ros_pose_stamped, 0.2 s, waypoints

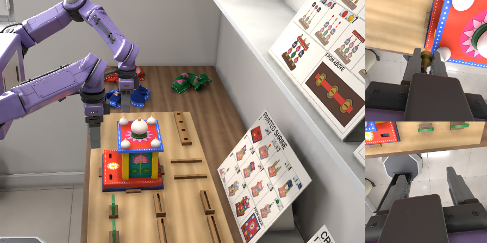R 428 -292 299, 0 -1 -100, 17 -99 1, 70. L 505 41 223, -1 0 -100, 8 -100 -1, 20. Base. Camera 564 -1438 1012, 9 86 -50, 100 -7 6
right_pose: {position: {x: 0.4275, y: -0.2919, z: 0.2989}, orientation: {x: 0.996, y: 0.085, z: -0.001, w: 0.004}}
right_gripper: {position: 0.0705}
left_pose: {position: {x: 0.5046, y: 0.0413, z: 0.2225}, orientation: {x: -0.999, y: -0.042, z: 0.006, w: 0.003}}
left_gripper: {position: 0.0203}
base: {forward: 0.0000, left: 0.0000, turn_left: 0.000}

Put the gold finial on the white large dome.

right_pose: {position: {x: 0.4274, y: -0.2918, z: 0.2990}, orientation: {x: 0.996, y: 0.085, z: -0.001, w: 0.003}}
left_pose: {position: {x: 0.5316, y: -0.0186, z: 0.2574}, orientation: {x: -0.999, y: -0.041, z: 0.003, w: 0.000}}
left_gripper: {position: 0.0002}
